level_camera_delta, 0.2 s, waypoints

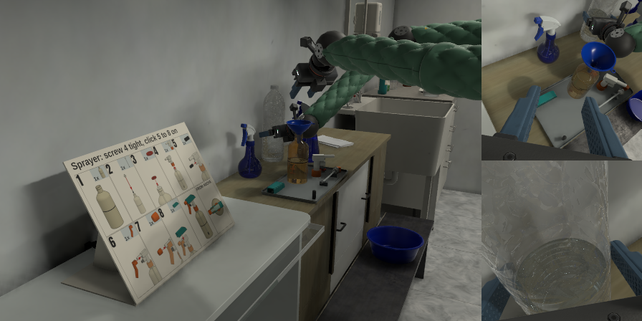R 130 421 1865, -54 30 79, 83 0 56, 100. L 178 193 1372, -25 64 72, 94 0 33, 46. Base. Camera 535, 0 28 96, 100 0 0

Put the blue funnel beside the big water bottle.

R506499491500500500500 L500500500500500501500 B500500500
